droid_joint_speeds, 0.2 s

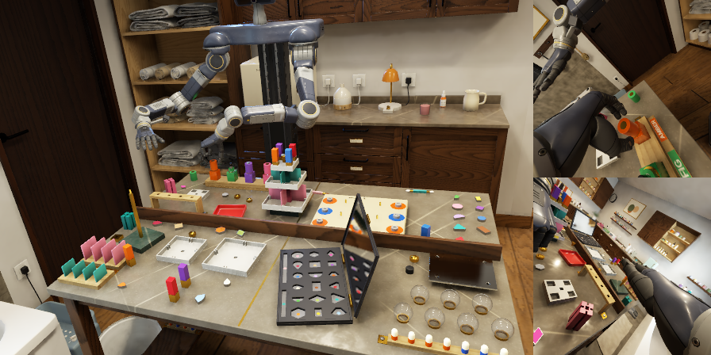R joints 71 50 -73 74 102 -51 -64, 579 -303 173, 36 30 -88, 68 56 47, 30, tips 56 103 74, 27 144 97, 4 153 102, -17 144 97, -40 123 85. L joints 11 50 -71 74 72 -61 -41, 445 -111 112, 0 -7 -100, 0 100 -7, 42, tips 15 -18 124, 24 -75 125, 6 -76 125, -10 -41 63, -22 -40 56. Torso joints 704. Base. Camera 1916 733 752, -85 -35 -40, -34 93 -9

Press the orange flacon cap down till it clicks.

[0.00, 0.00, 0.00, 0.00, 0.00, 0.00, 0.00, 0.69, 0.000, 0.000, 0.000, 0.000, 0.000, 0.000, 0.000, 0.000, 0.000, 0.000, 0.000, 0.000, 0.000, 0.000, 0.000, 0.01, 0.08, 0.06, 0.10, 0.02, -0.11, 0.10, 0.56, 0.000, 0.000, 0.000, 0.000, 0.000, 0.000, 0.000, 0.000, 0.000, 0.000, 0.000, 0.007, 0.001, 0.001, 0.005, 0.000, 0.000, 0.000, 0.00]
